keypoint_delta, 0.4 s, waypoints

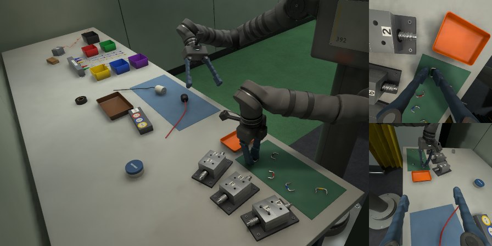R 22 506 938, 19 61 -77, -86 -27 -43, 124. L 155 649 652, 6 100 6, 69 -8 72, 14. Camera 667, -7 59 80, 99 11 0

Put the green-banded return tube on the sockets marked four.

R500500500 L514502516492502491486498484
